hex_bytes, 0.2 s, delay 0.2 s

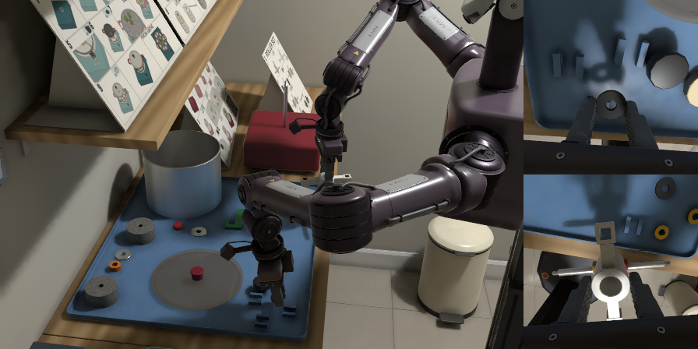R 171 868 1400, 0 100 0, -12 0 99, 41. L 44 964 1060, 20 98 5, 8 -6 100, 32. Base. Camera 1008, 0 52 85, 100 -1 0

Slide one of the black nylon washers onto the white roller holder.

81475881D7FC80185CB6C77F92382F6148E6A74FFF800800802
